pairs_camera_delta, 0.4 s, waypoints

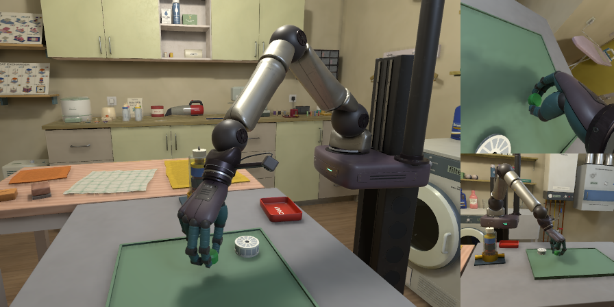R -39 192 565, 1 98 22, -46 20 -86, 24, tips 15 27 124, 24 66 125, 6 66 125, -10 43 56, -22 42 51. Base. Camera 1187, 0 -97 -22

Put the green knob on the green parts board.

position x=+1 y=+23 z=-1 rotation rx=-0.2 ry=-0.3 rz=-0.2 grip=-15 thumb thumb_x=+1 thumb_y=+12 thumb_z=-3 index index_x=-1 index_y=-7 index_z=-2 middle middle_x=+0 middle_y=-6 middle_z=-2 ring ring_x=+0 ring_y=+0 ring_z=+0 little little_x=+1 little_y=-1 little_z=+1
